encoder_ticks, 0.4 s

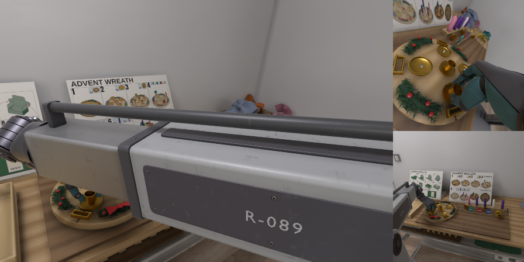R joints -32 79 178 -34 -93 114, 636 235 69, 1 1 -100, 17 -99 -1, 22, tips 15 29 122, 24 65 123, 7 67 123, -8 29 64, -17 31 56. Torso joints 693. Base. Camera 126 280 493, 73 -53 -43, -54 -84 10
1689,2949,178,1665,988,3349,22,15,29,122,24,65,123,7,67,123,-8,29,64,-17,31,56,693,0,0,2048

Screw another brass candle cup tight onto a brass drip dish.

1725,2960,240,1812,792,3682,7,17,40,118,22,58,121,6,60,120,-8,29,63,-17,31,56,693,0,0,2048
